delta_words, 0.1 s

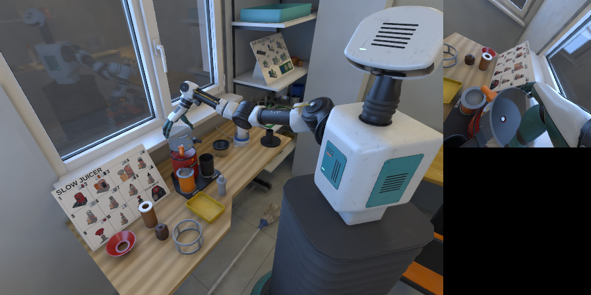R -246 595 1002, 1 100 -3, -85 -1 -52, 96, tips 15 -24 117, 21 116 119, 4 115 120, -13 111 119, -28 106 101. Base. Camera 884, -3 57 82, 100 5 0

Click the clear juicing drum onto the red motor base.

R down 17 near 1 tipaway 0t496510503i499486505m501494501r501490503l500502499 B500500500
